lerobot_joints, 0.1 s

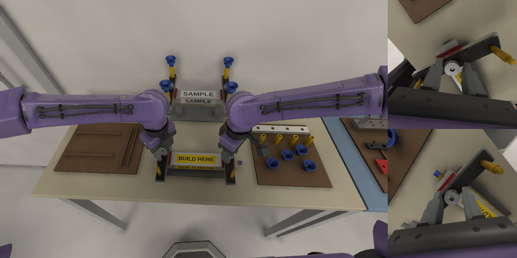R joints 127 37 48 121 -51 -73 43, 413 -137 946, 0 0 -100, -71 70 0, 38. L joints 109 33 68 112 -54 -88 -34, 435 81 945, 0 0 -100, 72 -69 0, 37. Torso joints 756. Base. Camera 125 -4 1464, 61 -3 -79, -5 -100 0
{"right_j1.pos": 127.2, "right_j2.pos": 37.3, "right_j3.pos": 48.2, "right_j4.pos": 120.9, "right_j5.pos": -50.9, "right_j6.pos": -73.4, "right_j7.pos": 42.8, "right_grip.pos": 40, "left_j1.pos": 108.6, "left_j2.pos": 33.5, "left_j3.pos": 67.8, "left_j4.pos": 111.9, "left_j5.pos": -54.2, "left_j6.pos": -87.6, "left_j7.pos": -34.4, "left_grip.pos": 40, "t1.pos": 755.9, "forward.pos": 0.0, "left.pos": 0.0, "turn_left.pos": 0.0}

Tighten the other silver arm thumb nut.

{"right_j1.pos": 121.6, "right_j2.pos": 40.7, "right_j3.pos": 54.1, "right_j4.pos": 120.9, "right_j5.pos": -53.2, "right_j6.pos": -79.2, "right_j7.pos": 10.6, "right_grip.pos": 40, "left_j1.pos": 113.9, "left_j2.pos": 31.4, "left_j3.pos": 62.3, "left_j4.pos": 111.8, "left_j5.pos": -52.2, "left_j6.pos": -82.5, "left_j7.pos": -2.8, "left_grip.pos": 40, "t1.pos": 755.9, "forward.pos": 0.0, "left.pos": 0.0, "turn_left.pos": 0.0}
